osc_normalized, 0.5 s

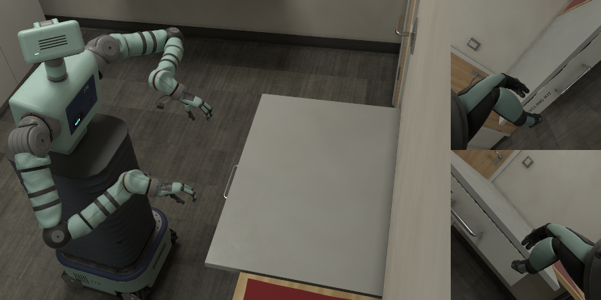R 514 -109 813, 46 12 -88, 85 23 48, 36, tips 13 15 104, 18 64 105, 3 64 105. L 448 208 892, 20 3 -98, -98 -10 -20, 48, tips 13 -9 104, 18 -70 105, 4 -69 105. Base. Camera 1181 -1141 2320, -30 62 -73, 94 34 -10

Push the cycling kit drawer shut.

done
